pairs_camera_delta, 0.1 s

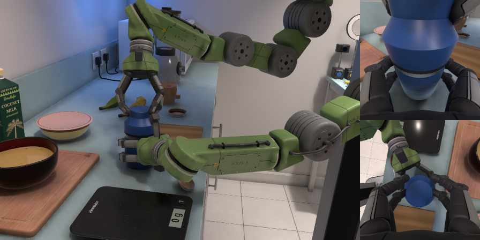R -102 -23 867, -1 99 -12, -100 -2 -8, 41, tips 18 -29 146, 18 29 146, -18 32 146, -18 -35 146. L -108 69 924, -46 -4 89, 88 -12 45, 73, tips 18 44 146, 18 -45 147, -18 -48 147, -18 46 147. Base. Camera 437, 4 -94 -34

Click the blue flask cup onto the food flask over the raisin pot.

R: position x=+0 y=+4 z=+1 rotation rx=-0.1 ry=-0.2 rz=-0.4 grip=+1 thumb thumb_x=+0 thumb_y=-1 thumb_z=+0 index index_x=+0 index_y=+1 index_z=+0 middle middle_x=+0 middle_y=-38 middle_z=-12 ring ring_x=+0 ring_y=+40 ring_z=-13 | L: position x=-1 y=+1 z=-2 rotation rx=+0.2 ry=-0.2 rz=+0.2 grip=-15 thumb thumb_x=+1 thumb_y=-28 thumb_z=-5 index index_x=+1 index_y=+47 index_z=-15 middle middle_x=+1 middle_y=+48 middle_z=-14 ring ring_x=+1 ring_y=-48 ring_z=-12 | base forward=+0 left=+0 turn_left=+0.0
